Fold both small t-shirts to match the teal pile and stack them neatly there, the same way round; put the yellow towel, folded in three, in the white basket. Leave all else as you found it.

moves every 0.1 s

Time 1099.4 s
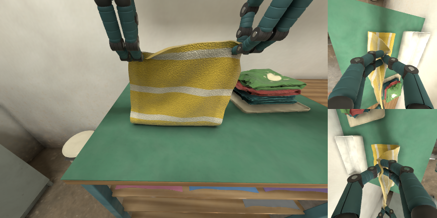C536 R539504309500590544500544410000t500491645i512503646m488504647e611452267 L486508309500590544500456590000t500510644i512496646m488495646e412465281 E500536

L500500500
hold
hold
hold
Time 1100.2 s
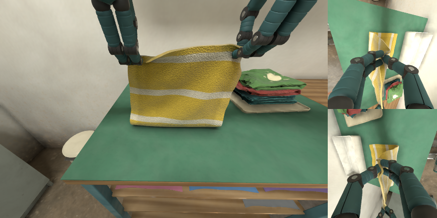C536 R538506307500591542500542409000t500491645i512503646m488504647e611453267 L486510308500591542500458591000t500509644i512496646m488495646e411466281 E500536

R500511491495500500500 L498511491496500500500
R500512489495500500500 L498512489495500500500
R500513489495500500500 L498513488495500500500
R499513489495500500500 L498513488495500500500
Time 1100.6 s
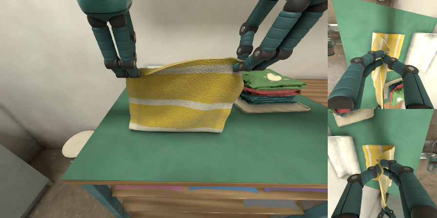C536 R538512303500594535500535406000t500491645i512503646m488504647e611455267 L485515303500594535500465594000t500509644i512496646m488495646e410469281 E500536

R499513488495500500500 L498513489495500500500
R500512488495500500500 L498512489495500500500
R501512489495500500500e501502500 L498513488495500500500
R500512489495500500500 L498513488495500500500
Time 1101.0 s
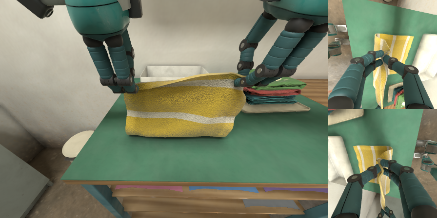C536 R538517297500596528500528404000t500491645i512503646m488504647e611457268 L484521298500596528501472596000t500509644i512496646m488495646e409472280 E500536

R500513487495500500500 L498513488495500500500
R500513486494500500500 L498513487494500500500
R500513486493500500500 L498514486493500500500
R500513486493500500500 L498513486493500500500
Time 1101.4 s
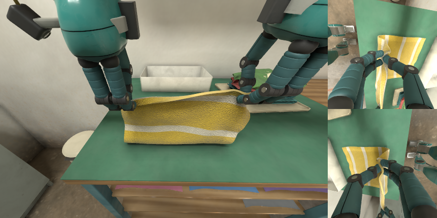C536 R538522291500598520500520402000t500491645i512503646m488504647e611459268 L483526292500598520500480598000t500509644i512496646m488495646e409476279 E500536

R501513487494500500500 L498512487494500500500
R501512489494500500500 L498512489494500500500
R500511494493500500500 L499511494494500500500
R500511500494500500500 L499510500494500500500
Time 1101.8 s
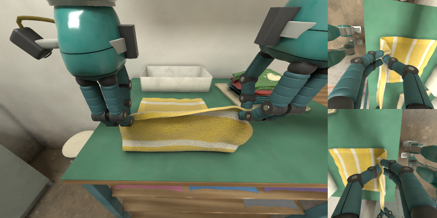C536 R538528288500599510500510401000t500491645i512503646m488504647e611462268 L483531288500599511501489599000t500509644i512496646m488495646e408479278 E500536

R500510507495500500500 L499509506494500500500
R501509513495500500500 L499508510494500500500
R501508518495500500500 L499507514495500500500
R500509519495500500500 L499507516495500500500
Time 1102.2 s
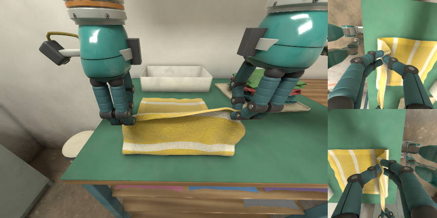C536 R538532293500600503500503400000t500491645i512503646m488504647e610465270 L483535292500600503501497600000t500509644i512495646m488495646e408481278 E500536

R500510518496500500500 L499508515496500500500
R500510516496500500500 L500509513497500500500
R500510514497500500500 L500509512497500500500
R501511513498500500500 L500509512
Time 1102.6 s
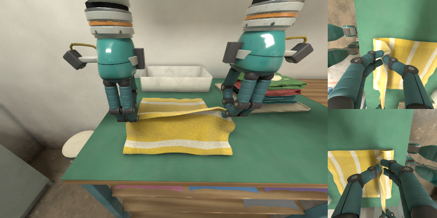C536 R538536300500600497500497400000t500491645i512503646m488504647e607468272 L483538298500600497501503600000t500509644i512495646m488495646e410483279 E500536

R501512513498500500500 L500510511498500500500
R500513513498500500500 L500511511498500500500
R500512511498500500500 L499510510498500500500
R500510509 L499509508498500500500
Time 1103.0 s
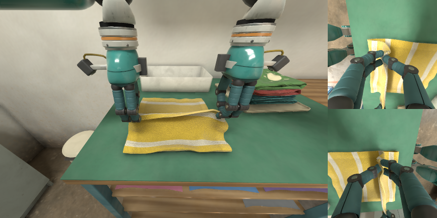C536 R539541305500600494500494400000t500491645i512503646m488504647e604471274 L482543302500600494501506600000t500509644i512495646m488495646e412484279 E500536

R500507506499500500500 L500507506
R500505504 L500505504
R501503503
hold
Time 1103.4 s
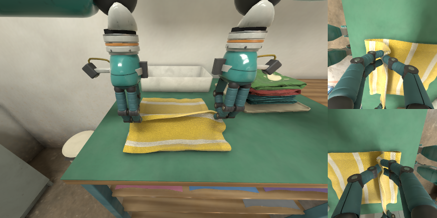C536 R539543306500600493500493400000t500491645i512503646m488504647e603473274 L482544304500600494501506600000t500509644i512495646m488495646e413485279 E500536

L500500500
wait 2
R500501501 L500501501499500500500
R500502502499500500500 L500502502
R500504503 L499504503499500500500
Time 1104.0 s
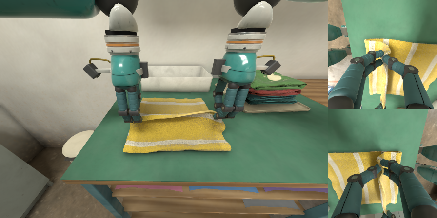C536 R538544307500600493500493400000t500491645i512503646m488504647e602473275 L483545304500600493501507600000t500509644i512495646m488495646e413486279 E500536

R500506504499500500500 L499505503499500500500
R500507505498500500500 L499507504498500500500
R500508506 L499508505
R501509507498500500500 L499508506498500500500
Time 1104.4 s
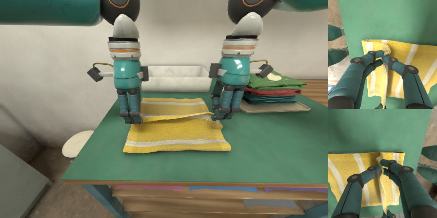C536 R538547309500600491500491400000t500491645i512503646m488504647e600475275 L482548306500600491501509600000t500509644i512495646m488495646e414487279 E500536

R501509506 L499507506
R500508506498500500500 L499508506498500500500
R500508506 L499508505
R500508506498501500500 L499508505498500500500
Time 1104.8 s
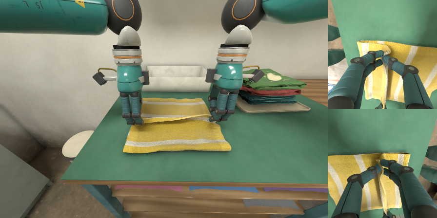C536 R538550311500599488500488401000t500491645i512503646m488504647e598477276 L482551308500599488501512599000t500509644i512495646m488495646e416488279 E500536

R500509506498500500500 L499508505498500500500
R501509506498500500500 L500508505498500500500
R501509506498500500500 L500508505498500501500
R500508505498500500500 L499507505498500501500
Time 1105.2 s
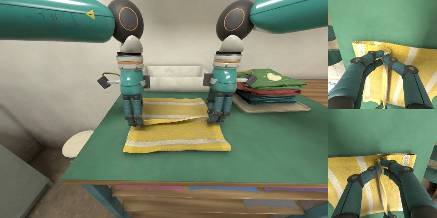C536 R538554314500599485500485401000t500492645i512503646m488505647e595480277 L482554310500599485501515599000t500509644i512495646m488495646e418490280 E500536

R500507505498500500500e494501502 L499506504
R500505504 L499505503499500500500
R500503503
L499502501
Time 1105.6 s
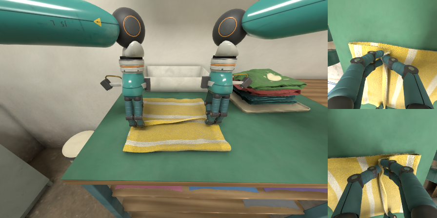C536 R538556315500599483500483401000t500492645i512503646m488504647e593480278 L482556312500599483501517599000t500509644i512495647m488495646e420490280 E500536

hold
R501501500
hold
hold
R501501502502500500500t500521487i500483490m500483490 L500500501502499500500t500479489i500518491m500517491
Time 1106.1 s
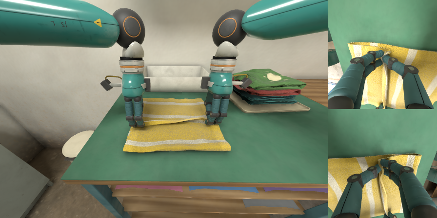C536 R538556315500599483500483401000t500491645i512503646m488504647e593480278 L482557312500599483501517599000t500509644i512495647m488495646e420491280 E500536

R501500503504500500500t500506495i500499497m500498496 L500500503504500500500t500494496i500502496m500502496
R501500503505500500500t500488500i500516500m500515500 L499500503505500500500t500511501i500485500m500485500
R501500504506500500500t500481501i500521501m500521500 L500499504506500500500t500518501i500479500m500479500
R500500504506500500500t500480502i500523501m500522501 L500499503506500500500t500521502i500478501m500478501
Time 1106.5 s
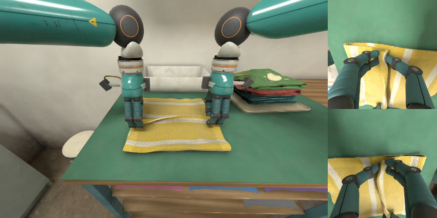C536 R539556317501600491499491400022t500479645i512518646m488519646e595480277 L482556313500600491500509600022t500520645i512481646m488481646e418490279 E500536

R499499503506500501500t500488501i500515501m500512501 L501499503506500500500t500512501i500487500m500488501
R499498503506500501500t500496500i500506500 L500499503505500500500t500504500i500496500m500496500
R500498503505500500500i500501500 L500499503505500499500
R499498503505500500500t500501500i500499500m500499500 L500498503505500499500t500499500m500501500
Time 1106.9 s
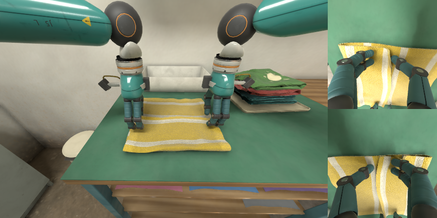C536 R539556319500600499499499400038t500472645i512527646m488527647e597479277 L481556315500600499500501600038t500528645i512474646m488473646e416490279 E500536

R499499503505500500500 L500499503506500500500
R500499503506500500500i500499500 L501499503506500500500
R500499502505500500500 L501499503505500500500
R500499501503500500500 L500499502
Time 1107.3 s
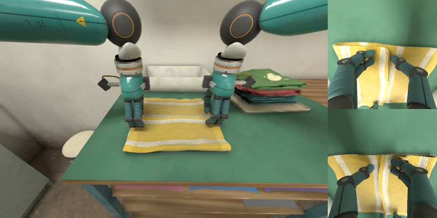C536 R538555320500600506499506400037t500473645i512526646m488526647e598479276 L482555316500600507500493600036t500527645i512474646m488474646e415489279 E500536

L500499500501500500500
L500500500
R500500500
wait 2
R500497501 L500497500
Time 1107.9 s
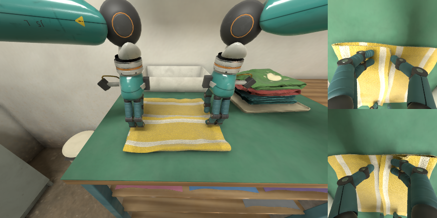C536 R538555320500600507499507400037t500473645i512526646m488526647e598478276 L482555316500600507500493600036t500527645i512474646m488474646e415489279 E500536

R500495502 L500495501
R500491503 L499491503
R500489503 L500489504
R500486504 L500485505
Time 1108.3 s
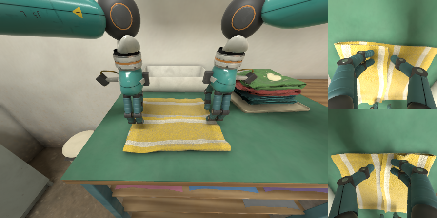C536 R538552321500600507499507400037t500473645i512526646m488526647e599477276 L482552317500600507500493600036t500527645i512474646m488474646e415487279 E500536

R500484505 L500484505
R500483506 L500483505
R501484506 L500484506
R500485506 L500485506
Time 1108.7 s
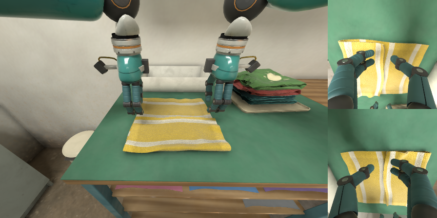C536 R538545323500600507499507400037t500473645i512526646m488526647e598473277 L482545320500600507500493600036t500527645i512474646m488474646e415484280 E500536

R500487505 L500488504
R500491504 L500490503
R500494503 L500494503
R500497501 L500497502
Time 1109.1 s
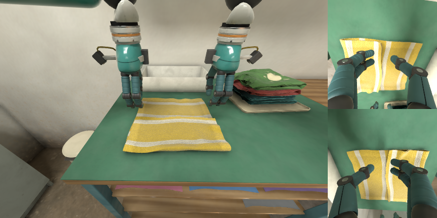C536 R538540325500600507499507400037t500473645i512526646m488526647e598471277 L482541321500600507500493600036t500527645i512474646m488474646e415481281 E500536

R500499500
hold
hold
R500498500 L500498500
R500497500501500500500e503498504 L500497500e497501505
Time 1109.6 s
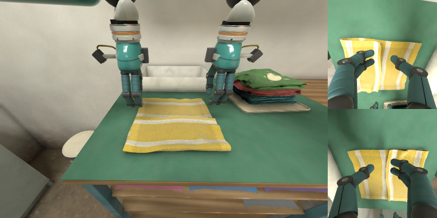C536 R538539325500600507499507400037t500473645i512526646m488526647e598471277 L482540321500600507500493600036t500527645i512474646m488474646e415481281 E500536

Re506502508 Le495506510
Re508510511 Le494513513
R500498502500500500500e508510510 L500498501e495512513
R500498501e505508508 L500498501e496510510
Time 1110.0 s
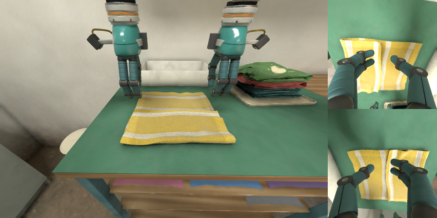C536 R538532325500600507499507400037t500473645i512526646m488526647e601465281 L482532321500600507500493600036t500527645i512474646m488474646e413477286 E500536

R500499500e503506505 L500500500e499507506
L500499500
hold
hold
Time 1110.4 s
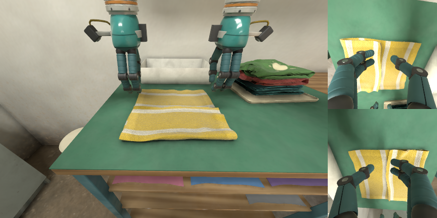C536 R539529326500600507499507400037t500473645i512526646m488526647e602465282 L482529322501600507500493600036t500527645i512474646m488474646e412476288 E500536

hold
hold
B502499500
B509493499
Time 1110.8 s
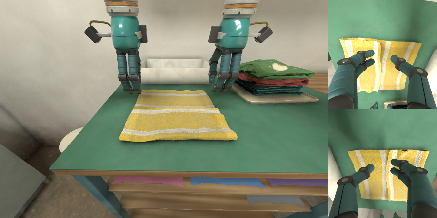C536 R539529326500600507499507400037t500473645i512526646m488526647e602465282 L482530322501600507500493600036t500527645i512474646m488474646e413477287 E500536

B520485499
B530478498
L503502504 B532477498
B525482498
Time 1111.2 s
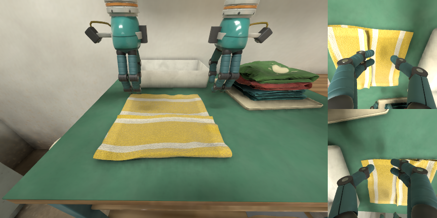C536 R538530325500600507499507400037t500473645i512526646m488526647e600465280 L482530322500600507500493600036t500527645i512474646m488474646e411476285 E500536

B513491499
hold
hold
hold
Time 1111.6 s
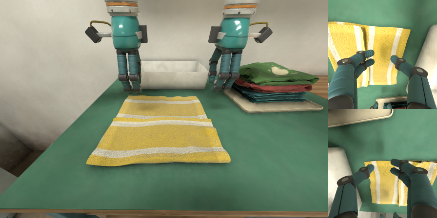C536 R538529326500600507499507400037t500473645i512526646m488526647e602465283 L482530322501600507500493600036t500527645i512474646m488474646e413477288 E500536

hold
hold
hold
hold
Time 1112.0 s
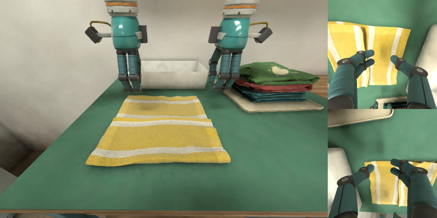C536 R538530326500600507499507400037t500473645i512526646m488526647e602465282 L482530322500600507500493600036t500527645i512474646m488474646e413477288 E500536

R498500503 L497500504
R495501507499500500500 L494501510499500500500
R492502511498500500500 L491501515498500500500
R490502514497500500500 L489502518497500500500
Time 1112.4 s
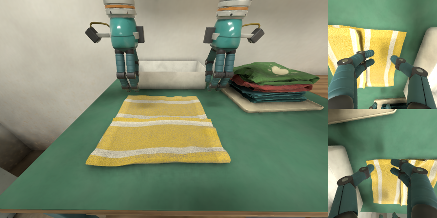C536 R536530329500600505500505400037t500473645i512526646m488526647e599466284 L479530326500600505500495600036t500527645i512474646m488474646e412476287 E500536

R488504517496500500500 L487504521496500500500
R488506518496500500500 L486506523496500500500
R489508517496499500500 L487508523496500500500
R490509516497499500500 L489509520496500500500
